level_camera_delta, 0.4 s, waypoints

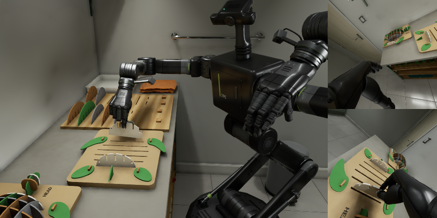R -165 463 978, -8 99 -8, -16 -9 -98, 0, tips 15 39 125, 16 54 126, 6 44 69, -10 41 61, -22 40 55. L 231 253 541, 0 100 0, 90 0 43, 96, tips 15 12 123, 21 -106 124, 4 -106 125, -13 -107 122, -28 -104 102. Base. Camera 1362, 0 38 93, 100 1 0

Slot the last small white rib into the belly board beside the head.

R499507501498500499500t501507498i501494498m500500501r500500500l500500500 L500500500500500500500 B500500500
